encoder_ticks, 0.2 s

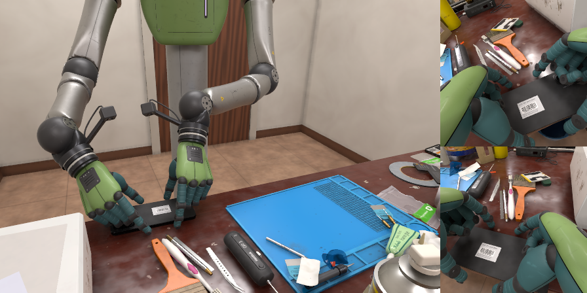R joints 33 13 -23 55 67 -52 -10, 637 -88 13, -17 59 -79, 96 27 -1, 60, tips 15 -4 124, 15 98 126, 7 44 75, -10 40 66, -22 39 60. L joints 31 3 -44 71 -1 -57 69, 622 -27 13, 9 -33 -94, -97 -26 0, 60, tips 15 4 124, 15 -98 125, 6 -44 74, -10 -40 66, -22 -39 60. Camera 1145 19 382, -91 9 -41, 9 100 2
2423,2196,1787,2679,2806,1461,1937,60,15,-4,124,15,98,126,7,44,75,-10,40,66,-22,39,60,2397,2083,1545,2856,2039,1399,2828,60,15,4,124,15,-98,125,6,-44,74,-10,-40,66,-22,-39,60

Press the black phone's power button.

2423,2195,1787,2676,2807,1461,1935,60,15,-4,124,15,97,125,7,44,75,-10,40,67,-21,39,60,2398,2083,1546,2859,2041,1396,2827,53,15,-2,124,15,-92,125,6,-44,74,-10,-40,67,-21,-39,60
